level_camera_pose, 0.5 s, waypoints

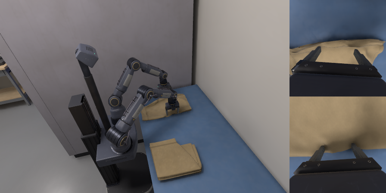R 103 1030 1126, -2 100 8, 99 0 16, 89. L 58 971 1337, 0 100 0, 99 0 16, 110. Base. Camera 1049, -8 58 81, 99 14 0
R526758531498600508599500516089 L515743584500600500599500516110 B500500500

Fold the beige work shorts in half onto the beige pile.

R526758531499600510599500516079
